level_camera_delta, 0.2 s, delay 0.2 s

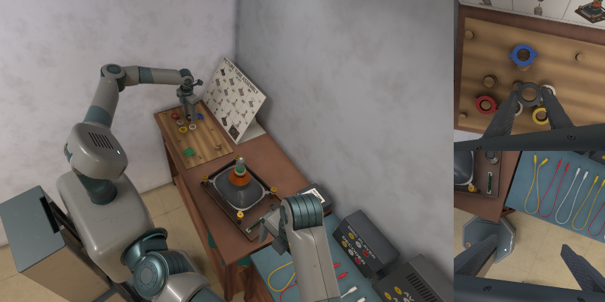R 160 765 270, 0 100 0, 63 0 -78, 128. L -191 1075 1172, 0 100 1, 72 1 -69, 47. Base. Camera 1144, 1 76 65, 100 -2 0

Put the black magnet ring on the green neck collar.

R500500500500500500500 L547437419499483500492 B500500500
